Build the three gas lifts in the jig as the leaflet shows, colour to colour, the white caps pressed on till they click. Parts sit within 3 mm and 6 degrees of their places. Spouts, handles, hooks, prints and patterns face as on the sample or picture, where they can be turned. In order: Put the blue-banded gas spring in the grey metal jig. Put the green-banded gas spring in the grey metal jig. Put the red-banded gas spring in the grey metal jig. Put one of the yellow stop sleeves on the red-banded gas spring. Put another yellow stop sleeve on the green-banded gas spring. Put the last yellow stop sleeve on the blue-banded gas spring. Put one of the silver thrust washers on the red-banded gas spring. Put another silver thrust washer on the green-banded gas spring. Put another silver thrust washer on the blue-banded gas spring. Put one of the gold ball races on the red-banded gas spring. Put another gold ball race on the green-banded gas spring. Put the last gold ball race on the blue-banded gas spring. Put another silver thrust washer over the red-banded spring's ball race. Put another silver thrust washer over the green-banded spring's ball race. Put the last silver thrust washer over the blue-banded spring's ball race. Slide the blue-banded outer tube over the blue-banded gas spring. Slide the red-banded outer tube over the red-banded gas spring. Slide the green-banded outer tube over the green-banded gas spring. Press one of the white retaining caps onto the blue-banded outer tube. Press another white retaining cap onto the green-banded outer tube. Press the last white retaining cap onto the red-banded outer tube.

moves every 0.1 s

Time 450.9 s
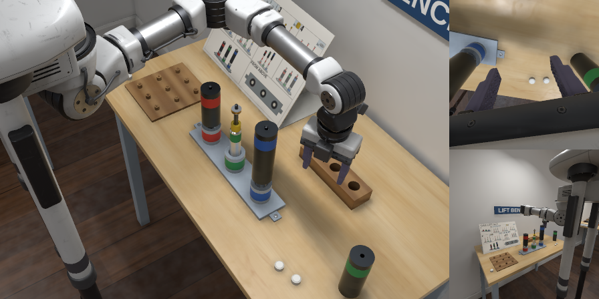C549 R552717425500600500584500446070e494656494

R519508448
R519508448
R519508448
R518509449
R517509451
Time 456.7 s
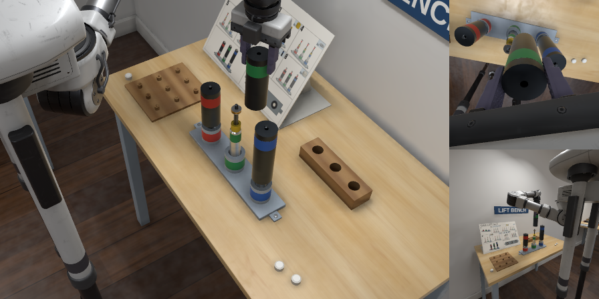C549 R515674464500600500584500446050e448636519

R466500511
R477501507
R489501503
hold
hold
R500499500
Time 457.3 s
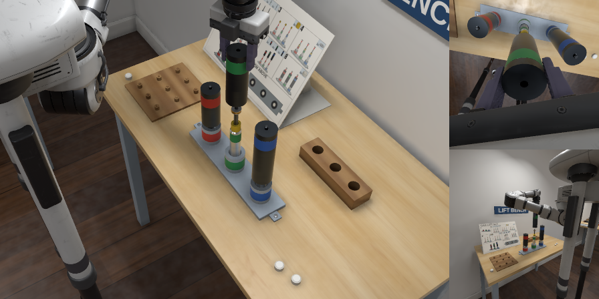C549 R506675467500600500584500446050e438638522

R500500500
R500507500
R500516500
R500525501
R500531501
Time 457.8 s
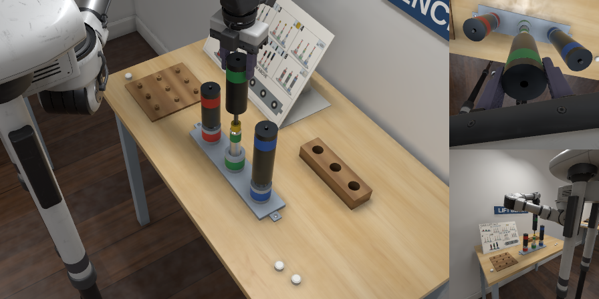C549 R506683467500600500584500446050e437641523

R500534500
R499534499
R499534499
R499534500
R500533500
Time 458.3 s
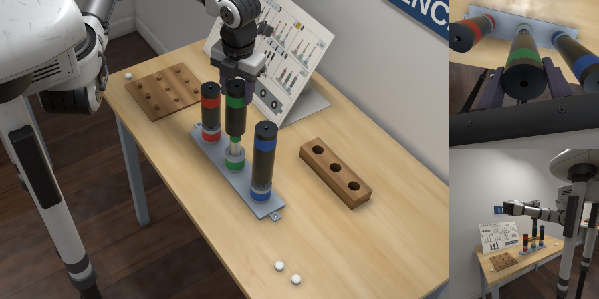C549 R506700467500600500584500446050e437650524

R500532500
R500526500
R500519500
R500509500
hold
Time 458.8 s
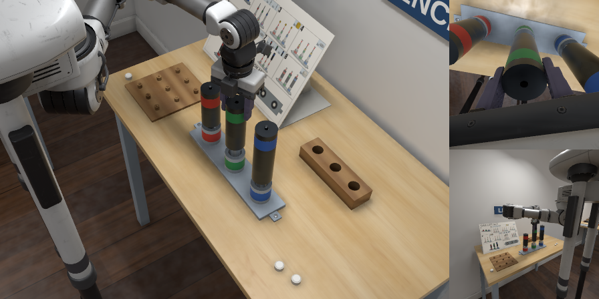C549 R506712467500600500584500446050e437656525

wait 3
R500500500
R500503500
R500505500
R500505500
R500504500
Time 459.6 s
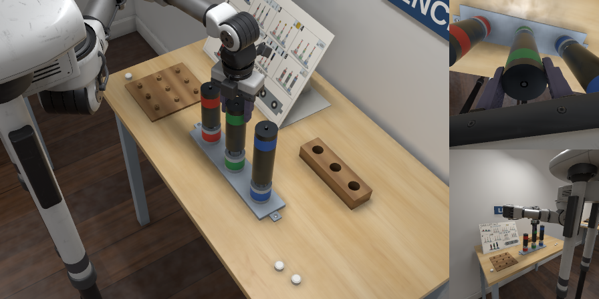C549 R506714467500600500584500446050e437657525

R500504500
R500505500
R500505500
R499503500
R499502500
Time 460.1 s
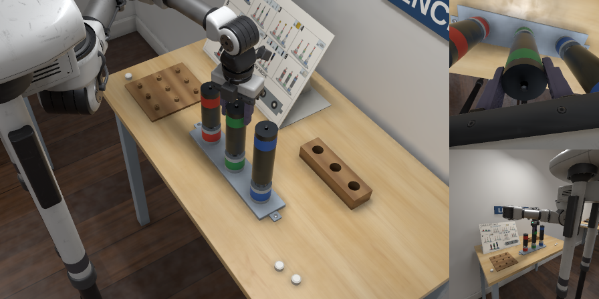C549 R506716467500600500584500446050e437658525

R500499500
hold
hold
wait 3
R500500500500500500514
hold
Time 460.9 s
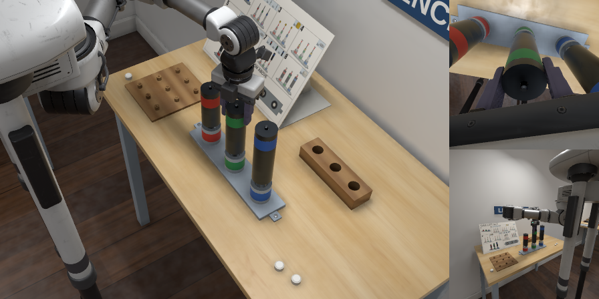C549 R506716467500600500584500446050e437658525

hold
hold
hold
hold
R500490500
R499478500
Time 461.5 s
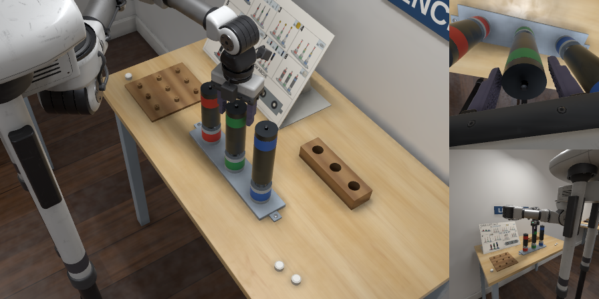C549 R506715467500600500584500446064e437658525

R499471498
R498472495
R495482485
R491495474500501500500
R488505466
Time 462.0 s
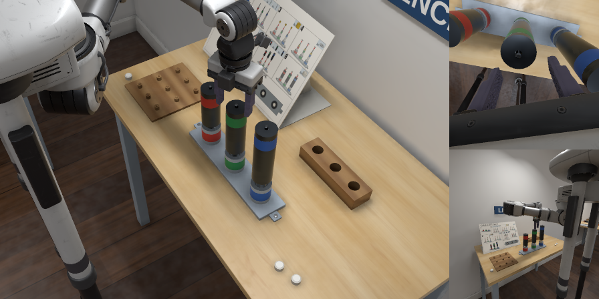C549 R505704463500600500584500446064e440651524

R488510462500501500474
R490514458500501500500
R494517455
R499521453499502500500
R505524452
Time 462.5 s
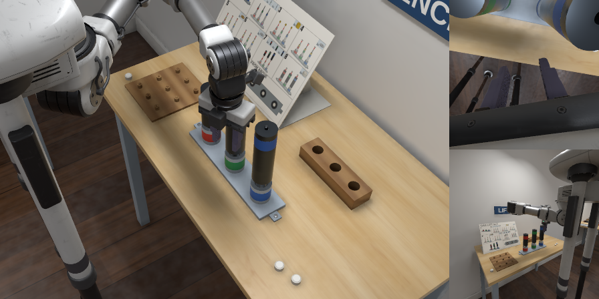C549 R501712439500600501583500444038e459651519

R511527453
R516530456500501500500
R521533461500502500500e548520468
R525535465
R527536468499501500500
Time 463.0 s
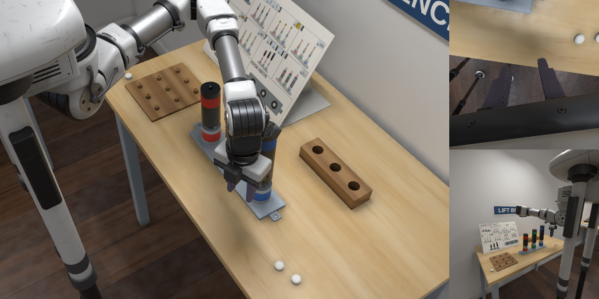C549 R510728417500600501582501442038e486659503

R528535469499502499500
R528536469
R528536469500501499500
R528535471500501500500
R526532473
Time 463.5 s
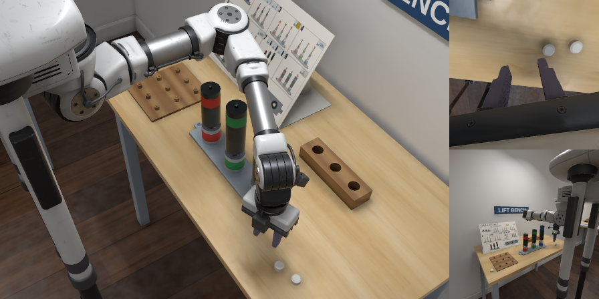C549 R524747401500600501580501440038e501670486

R520524479499501499500
R514516486500501499500
R507508493
R503502498
hold
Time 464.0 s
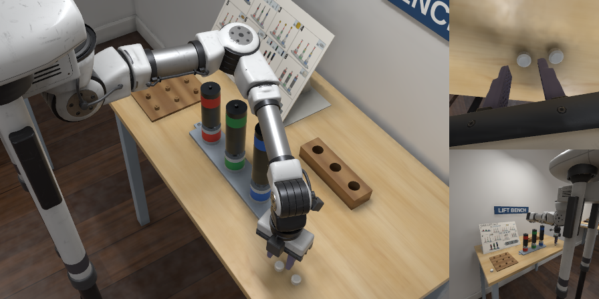C549 R531755394500600501579500439038e505675478

hold
hold
hold
R500500500e501495499
Re504482495
Re506468493
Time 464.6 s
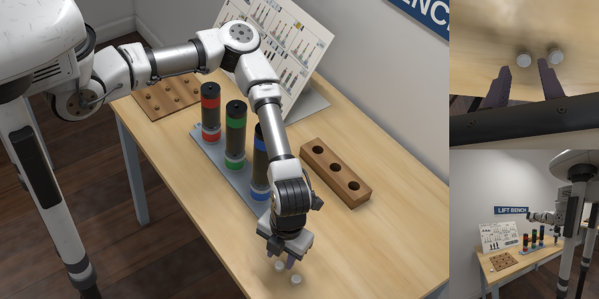C549 R531755394501600501580500439038e506671477

hold
R499501500e506462487
Re506456483
R501499501500500500500e504459483
Re501480492
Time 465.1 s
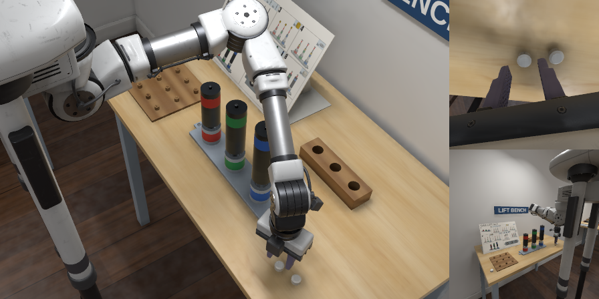C549 R531755394501600501579500439038e509653470

hold
hold
hold
R500508499
R500516499
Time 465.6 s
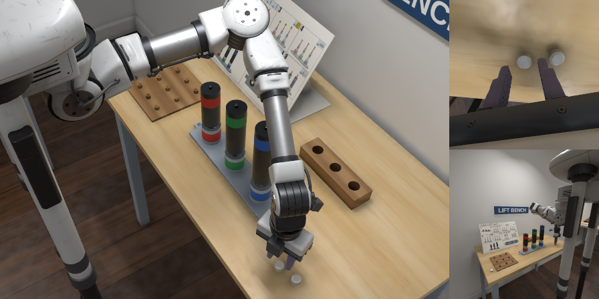C549 R531756395501600500579500439038e509652469

R500520500
R500516500
R499509500
R500503500
hold
R500500500500500500462
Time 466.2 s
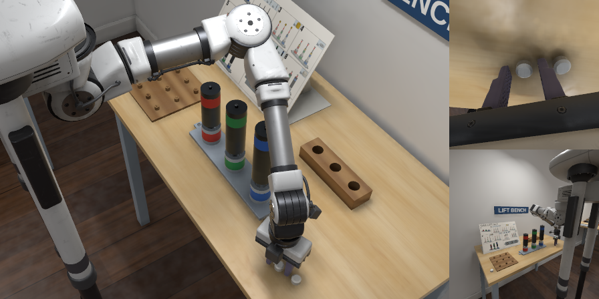C549 R531763394500600500579500439038e510656468

R500500500
hold
hold
hold
hold
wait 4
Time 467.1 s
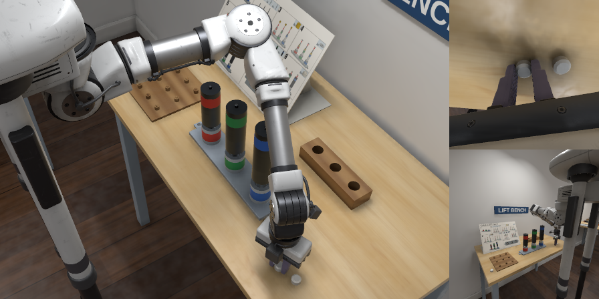C549 R531763394500600500579500439020e510656468

R500490501
R500479502
R499466507
R498458513
R498453519
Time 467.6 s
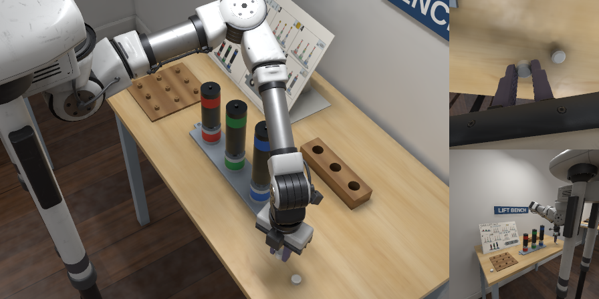C549 R530750397501600500579500439020e507648473

R497452521
R497452522
R497453523e476483531
R497453524e476497535
R497454525e475501535
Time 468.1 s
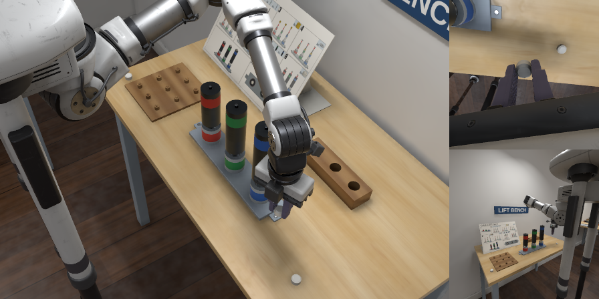C549 R529725409501600500579500439020e495636487

R497454526e474494528
R497454526e475498527
R497455527e475497524
R497458530
R496466534e472500524
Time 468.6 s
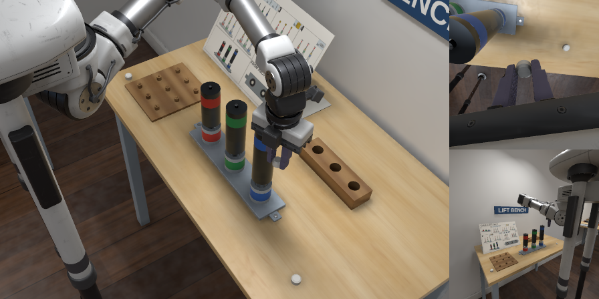C549 R526701423500600500579500439020e481634501

R496475537e474512526
R495487538e474514524
R496494536e473507520
R496499529500500500500
R497501522
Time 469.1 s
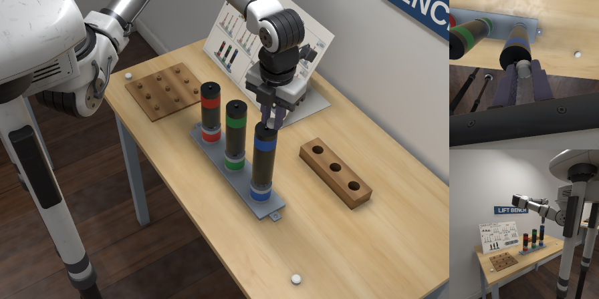C549 R524694440500600500579500439020e467638512

R498502512
R500501504
hold
hold
hold
R499501499
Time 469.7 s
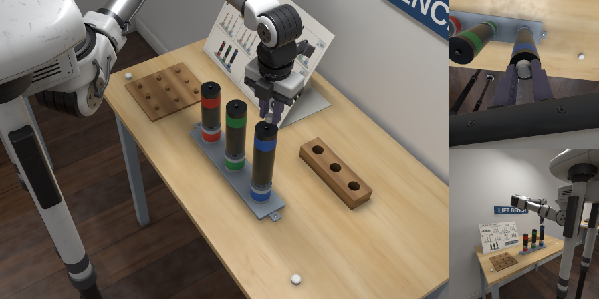C549 R524694444500600500579500439020e465639513

R497502498
R497503497
R497503497
R498503496
R498503497
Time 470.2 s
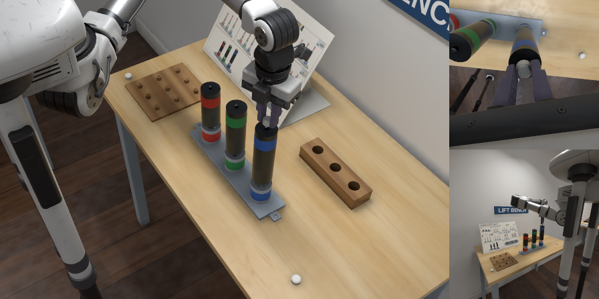C549 R522696443500600500579500439020e465639513

R499504498
R499505499
R500505500
R500505500
R500505500
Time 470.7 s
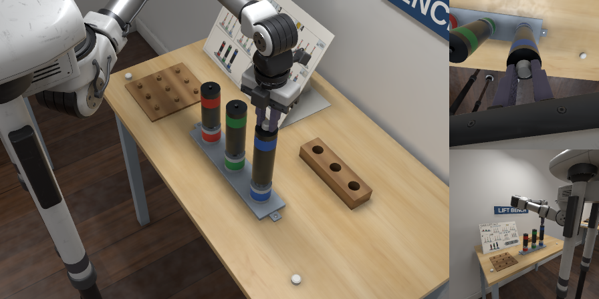C549 R522698443500600500579500439020e465640513

R500505500
hold
hold
R500505500
R500508500
R500510501
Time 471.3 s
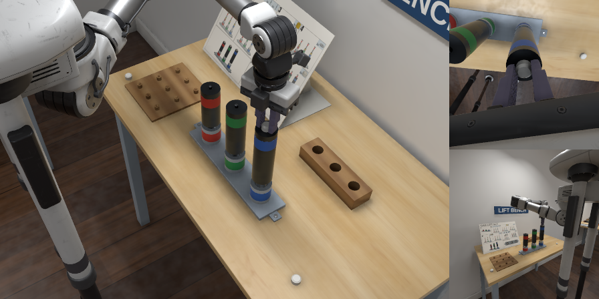C549 R522699442501600500579500439020e466640513

R500511501
R500512501
hold
hold
hold
R500505501
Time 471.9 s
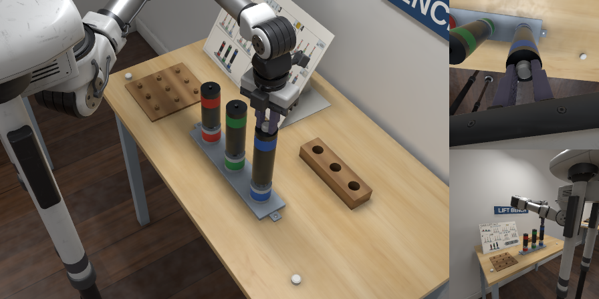C549 R522699442501600500579499439020e466640514

R500501501
R500499501
R500498500
R500497500
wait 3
R499499500500500500514
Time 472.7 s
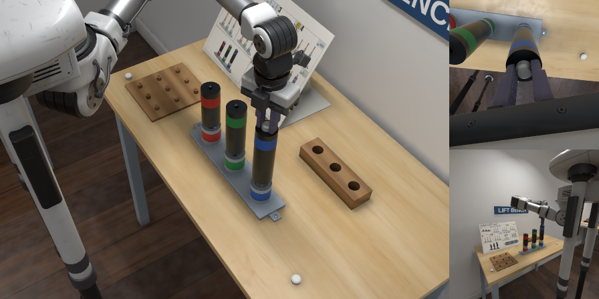C549 R522699443500600500579500439020e465640513

hold
R500499500
hold
hold
hold
hold
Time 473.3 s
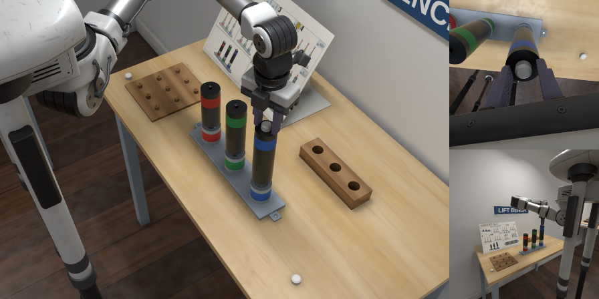C549 R522699443500600500579500439034e465640513

hold
R500490500
R500479498500500500503
R503477489
R506483478
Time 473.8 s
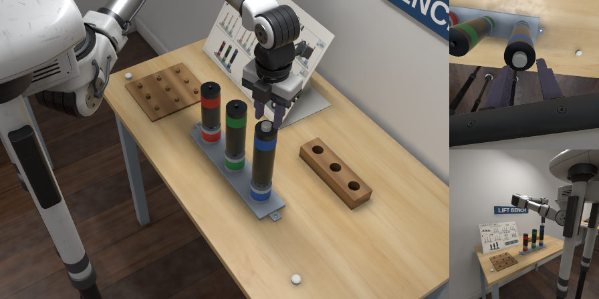C549 R523692440501600500579499439034e466637512

R511491464
R514497453
R516500447
R516500446
R516500446
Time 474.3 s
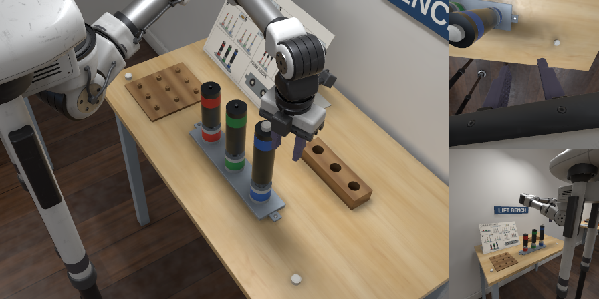C549 R530690415500600500579500439037e485633496

R516500446
R516500447
R515501449
R513505457
R510512467
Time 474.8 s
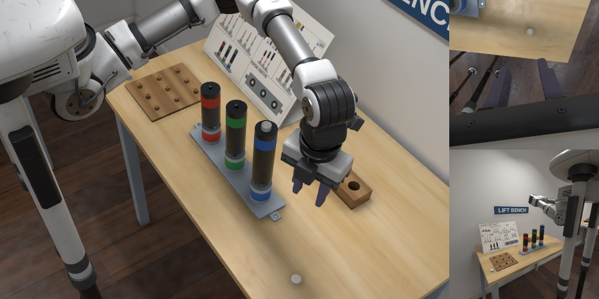C549 R538691389500600500579500439037e502633474

R506525481
R502537493
R500544499
R500546500
R500546500500500500500
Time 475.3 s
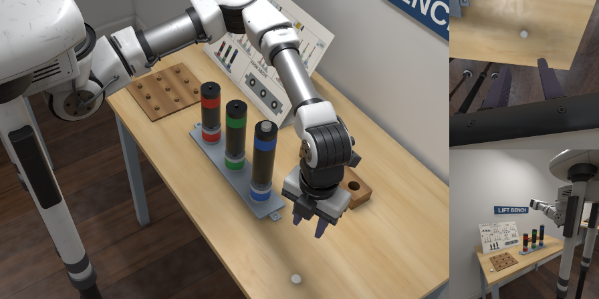C549 R539712386500600500579500439037e507642470

R500546500
R500546500
R500546500
R500546500
R500546500
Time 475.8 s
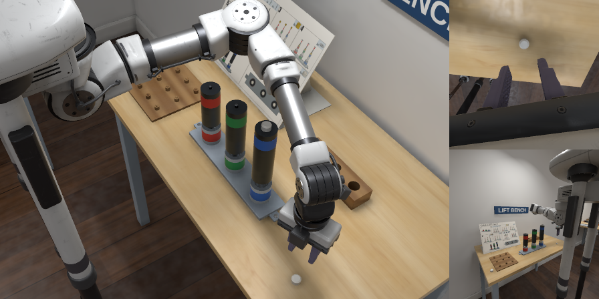C549 R540736386500600500579500439037e509654468

R500545500
R500543500
R500535500
R499525500
R500513500
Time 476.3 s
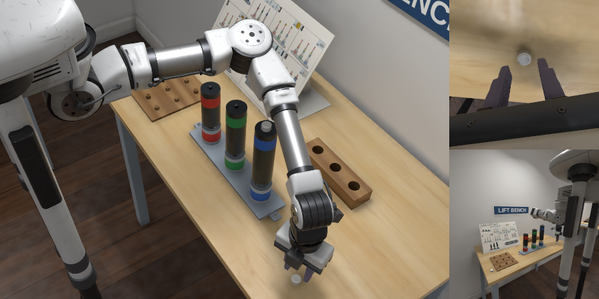C549 R539754386500600500579500439037e511664466

hold
hold
hold
R500509500
R500518500
R500520500
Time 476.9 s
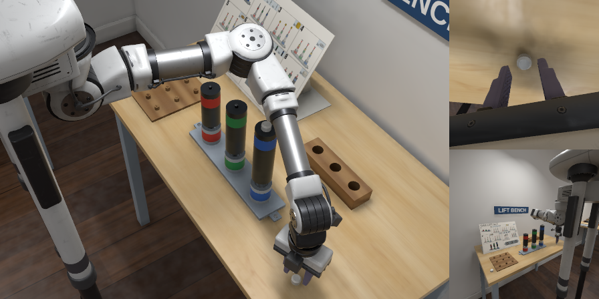C549 R539758386500600500579500439037e511667465

R500516500
R500510500
hold
R500500500
R500499500500500500463
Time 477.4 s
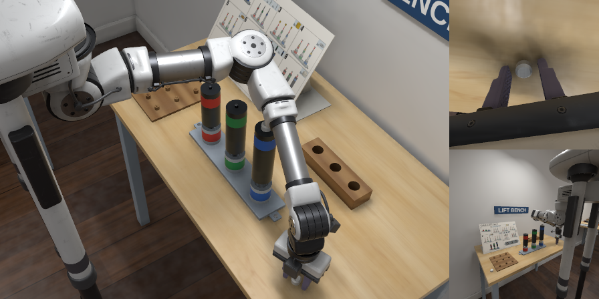C549 R539763386500600500579500439037e511670465

hold
R500500500
hold
hold
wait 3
R499490501
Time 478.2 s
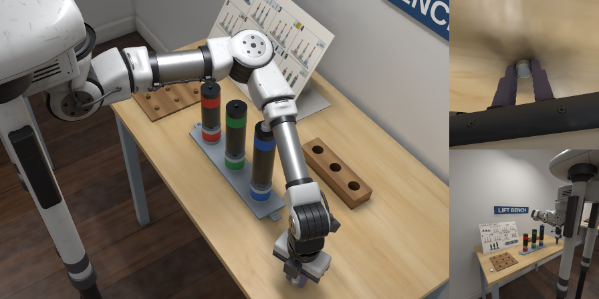C549 R539763386500600500579500439021e511669465

R497479504
R491469512
R482465519
R477463526
R474465530
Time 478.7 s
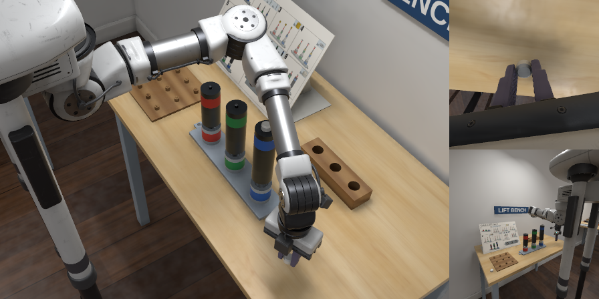C549 R534749392501600500579499439021e507659475

R472466532
R472467533
R471467533
R472468533
R473468534
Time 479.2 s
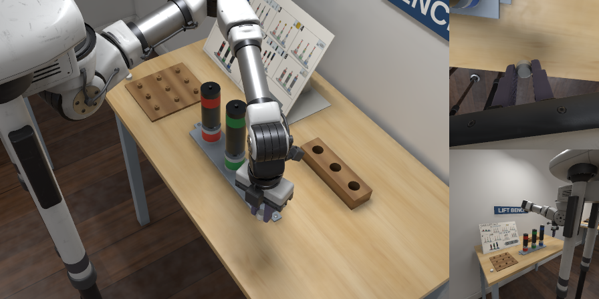C549 R518730410501600500579499439021e493645493

R474468535
R476468537
R479470539
R483472542
R488474544
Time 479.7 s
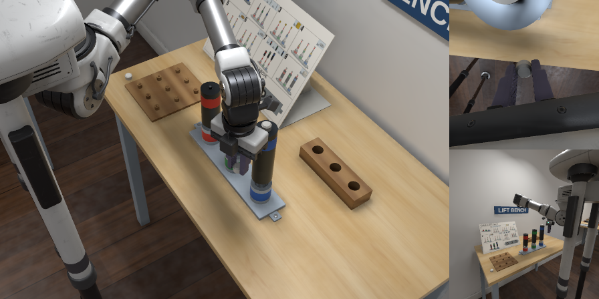C549 R506714430501600500579499439021e469635510

R493475547
R498477548
R503480548
R506485547
R507490544
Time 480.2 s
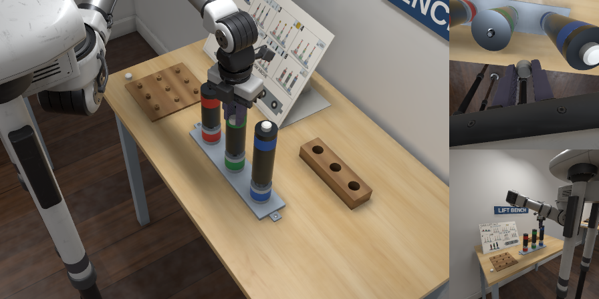C549 R505703455500600500579500439021e443634520

R508495539
R507499530
R505502522
R503502512
R501501504
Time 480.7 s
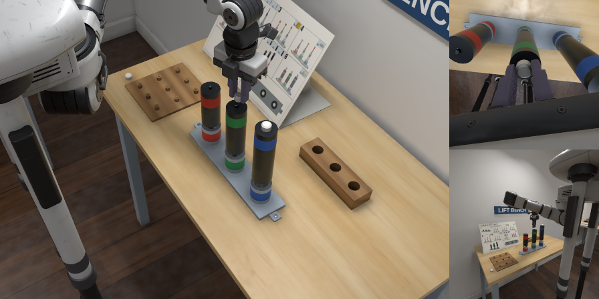C549 R508702469500600500580500439021e434637522

hold
hold
R499500499
R498501498
R498502497
R498503496
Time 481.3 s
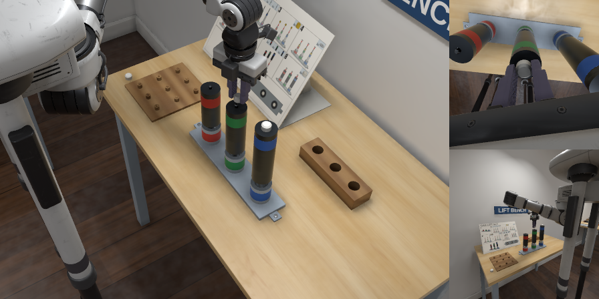C549 R507702468500600500580500439021e434637522

R497503496
R497503497
R498504498
R500505499
R500505500
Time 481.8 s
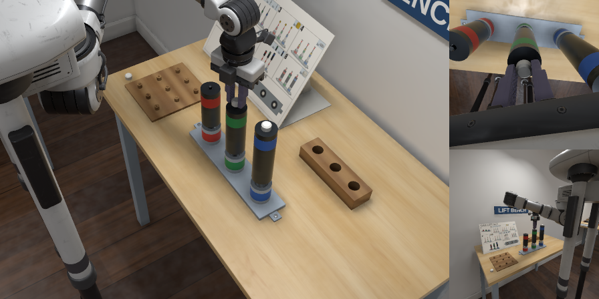C549 R506704467500600500580500439021e435638522

R500505500
R500505500
R500505500
R500504500
hold
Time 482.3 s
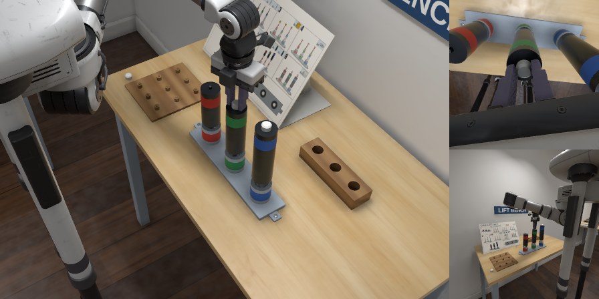C549 R506706467500600500580500439021e435639522

hold
R500505500
R500508500
R500510500
R500512500
hold
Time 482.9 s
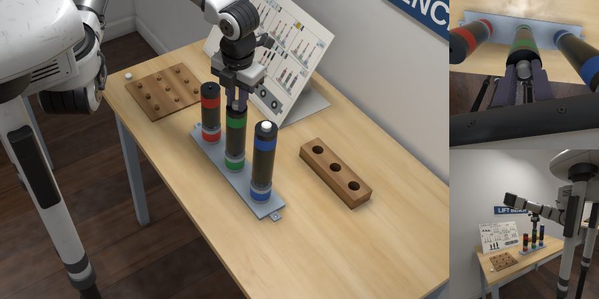C549 R506707467501600501580500439022e435639522

hold
hold
R499505501
R499501501
R500499500
R500498500
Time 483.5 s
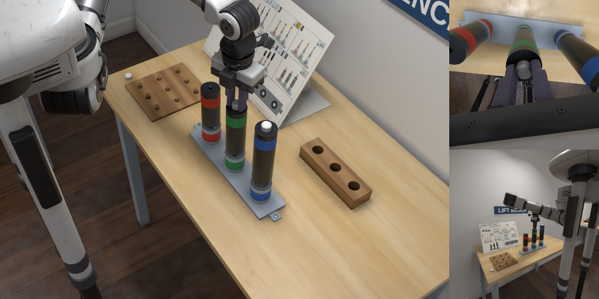C549 R506707467500600500580500439021e435639522

hold
hold
R500498500500500500513
R500499500
hold
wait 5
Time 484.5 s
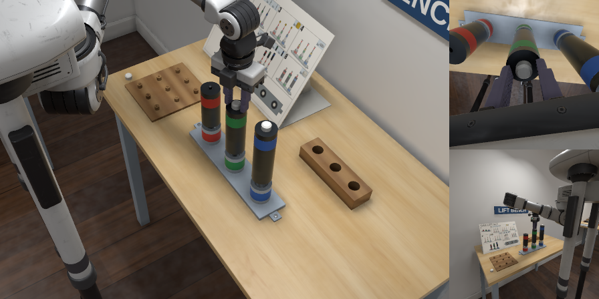C549 R506706467500600500579500439034e435639522

R499492501500499500500
R497483503500497500500
R490483510500495500500
R483489519500494500504
R476497526500493500500
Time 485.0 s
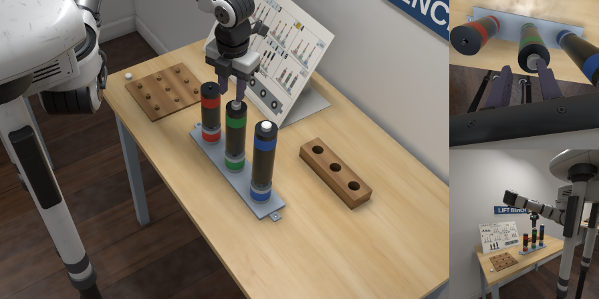C549 R503701471500600500583500444034e428636522

R473504529500492500500
R469508533500490501500
R466510536500489501500
R464513539500489500500
R464515539500489500500
